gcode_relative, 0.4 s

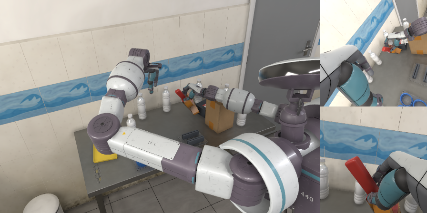R 959 -224 1013, 52 34 -78, 85 -28 44, 16, tips 21 39 153, 29 76 154, 6 75 154. L 796 98 1270, 0 1 -100, -71 71 0, 35, tips 21 -20 153, 22 -96 154, 9 -54 93. Base. Camera -288 642 1942, 74 -39 -55, -50 -86 -5

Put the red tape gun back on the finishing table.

T1 G91 G1 X10.6 Y32.4 Z-36.1 A-7.3 B6.9 C5.8 S0.6
T1 M100 (thumb) 1.5 0.0 0.0
T2 G91 G1 X0.0 Y0.0 Z0.0 A0.0 B0.0 C0.0 S35.0
